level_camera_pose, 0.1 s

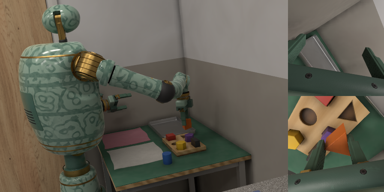R 142 539 1684, 0 100 0, 36 0 93, 41. L -159 467 1980, 89 5 45, 34 -71 -61, 110. Base. Camera 656, -3 22 97, 99 12 0
R535635671500600500536500593041 L460617745589505545534429439110 B500500500

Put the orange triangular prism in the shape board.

R533639679501600501528499596031 L460617745589505544534429439110
